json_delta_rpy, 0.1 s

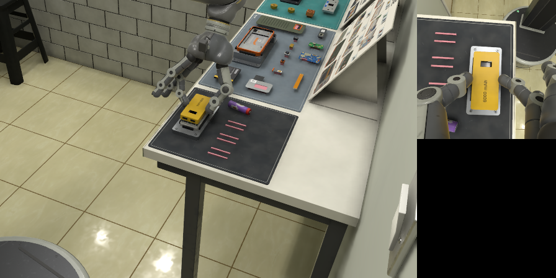R 533 -324 56, -51 -9 -85, -20 98 1, 44, tips 0 -36 176, 30 101 174, 0 31 178, -30 101 174. Camera -306 -854 751, 67 39 -63, 55 -83 7

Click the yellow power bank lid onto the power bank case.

{"arm": {"position": {"x": 0.0, "y": -0.2, "z": -1.2}, "rotation": {"roll": -0.4, "pitch": -0.3, "yaw": -0.5}, "grip": 0.19}}
